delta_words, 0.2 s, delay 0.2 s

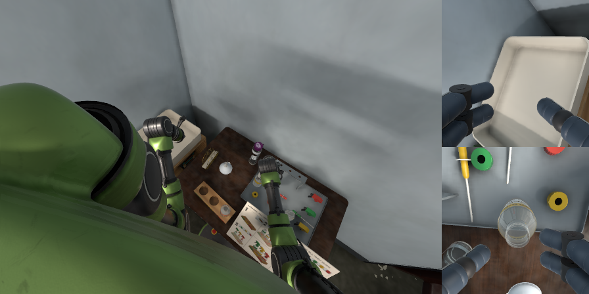R 237 875 354, 0 100 0, -47 0 -88, 45, tips 0 -32 146, 12 30 147, -12 30 146. L -233 632 489, -31 63 71, 72 65 -25, 40, tips 0 29 145, 12 -28 146, -12 -27 147. Base. Camera 1043, 0 86 52, 100 0 0

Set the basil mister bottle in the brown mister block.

R down 38 tipaway 0 close 1t500500500i500501500m500500500 L right 0 open 1t500500500i500500500m500500499 B500500500
